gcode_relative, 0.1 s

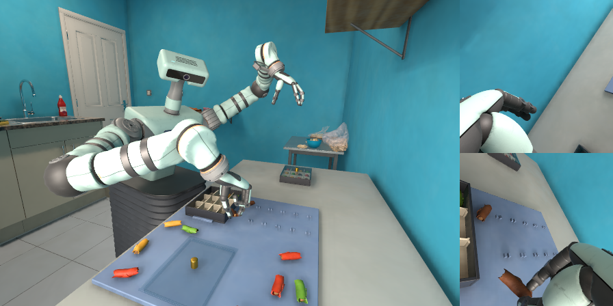R 611 -252 68, 0 -1 -100, 63 77 0, 3, tips 13 27 104, 13 50 106, 6 36 57. L 561 159 318, 0 0 -100, -100 0 0, 81, tips 13 10 103, 18 -89 104, 3 -90 105. Camera 868 -657 329, -55 80 -24, 82 57 2

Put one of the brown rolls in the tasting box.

T1 G91 G1 X-13.3 Y10.8 Z0.4 A-1.3 B-1.4 C-3.4 S0.0
T2 G91 G1 X0.0 Y-0.1 Z0.0
